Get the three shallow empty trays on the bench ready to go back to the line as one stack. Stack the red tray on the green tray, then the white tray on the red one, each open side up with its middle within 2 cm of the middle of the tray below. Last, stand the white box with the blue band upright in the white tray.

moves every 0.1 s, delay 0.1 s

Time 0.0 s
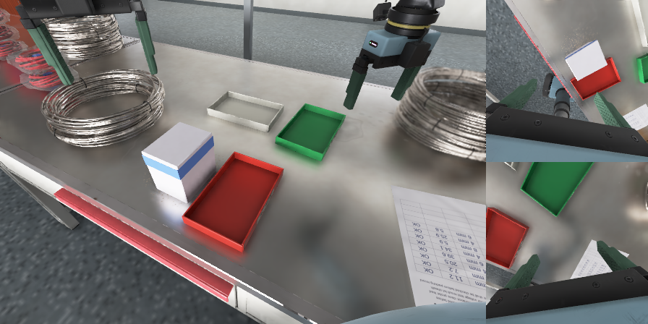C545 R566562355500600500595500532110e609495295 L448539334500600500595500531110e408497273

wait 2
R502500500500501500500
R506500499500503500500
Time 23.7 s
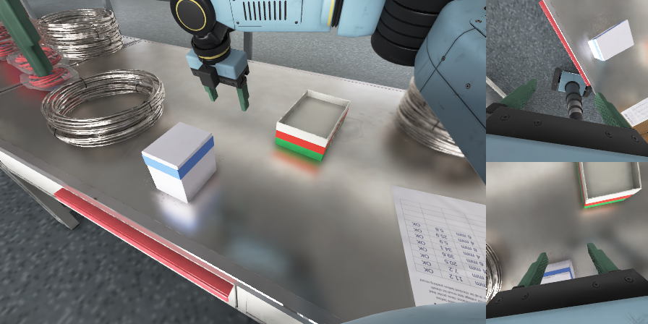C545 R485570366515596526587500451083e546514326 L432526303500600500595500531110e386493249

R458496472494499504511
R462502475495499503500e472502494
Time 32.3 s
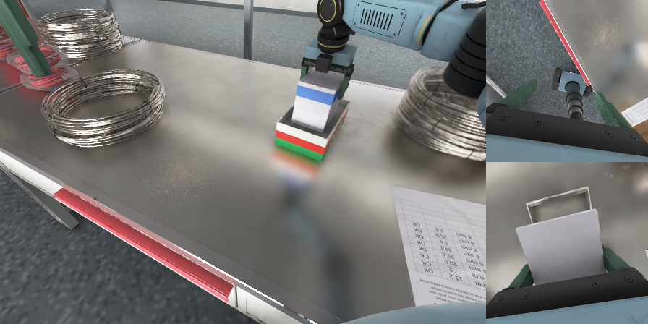C545 R554580400510599514585499447099e581526325 L432526303500600500595500531110e385493249

hold
hold
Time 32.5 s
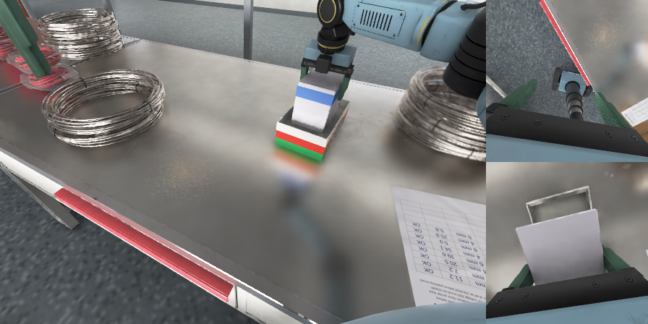C545 R554581400510598514585499447103e581526325 L432526303500600500595500531110e386493249

hold
hold
hold
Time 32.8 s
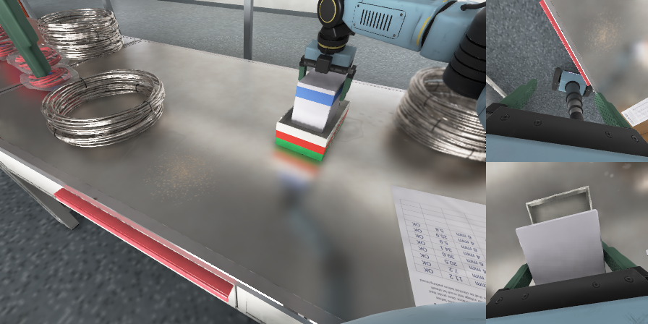C545 R554581400510599514585499447110e581526325 L432526303500600500595500531110e386493249

R500496500
R500491500
R500483500
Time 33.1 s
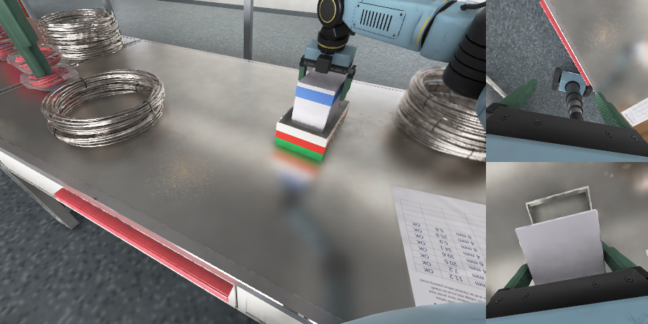C545 R554579400510599514585499447110e581525325 L432526303500600500595500531110e385493249

R500476500
R500469500
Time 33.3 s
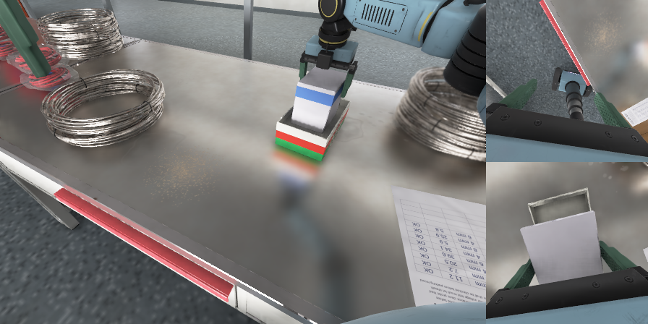C545 R554577400510599514585499447110e580524325 L432526303500600500595500531110e385493249

R501464499
R504461498
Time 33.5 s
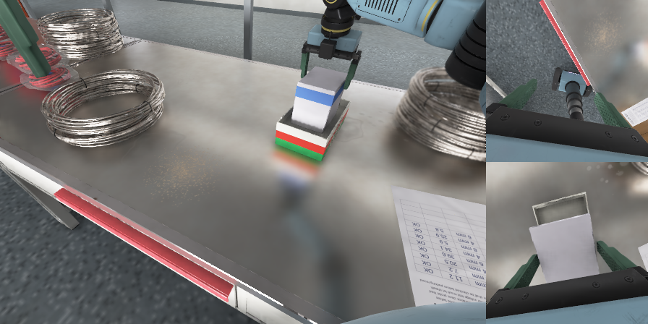C545 R554570401510599514585499447110e580522324 L432526303500600500595500531110e385493249

R508463497
R519467494e507483494
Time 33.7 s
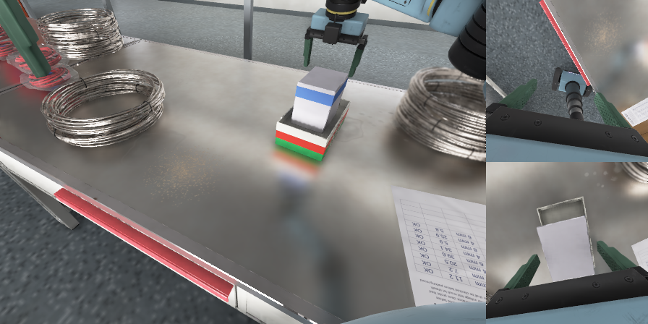C545 R555559400510598514585499447110e579516324 L432526303500600500595500531110e386493249

R529473492e516486491
R536483490e524492489
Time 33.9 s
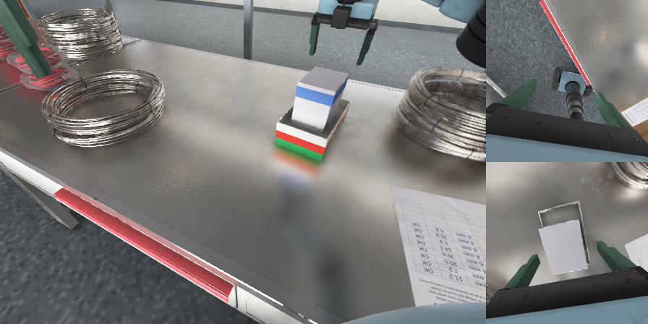C545 R560553399510598514584499447110e582513322 L432526303500600500595500531110e386493249

R537492489
R533496490
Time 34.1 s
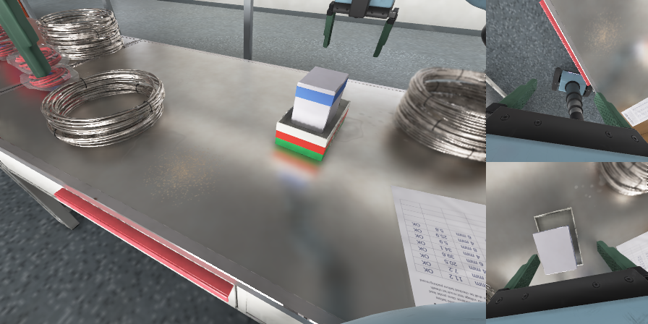C545 R566550397510598514584499447110e585513320 L432526303500600500595500531110e386493249

R527497492
R519498494
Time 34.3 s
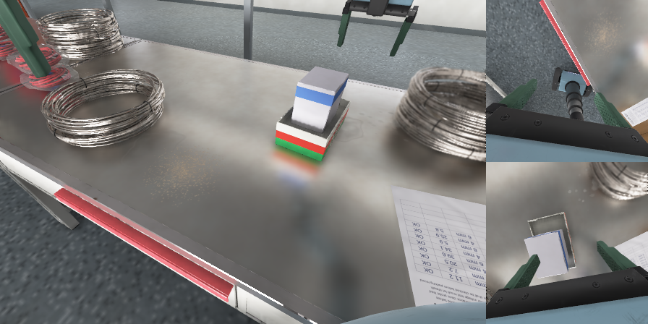C545 R574549395510598514584499446110e591513318 L432526303500600500595500531110e385493249

R513499496
R507500498
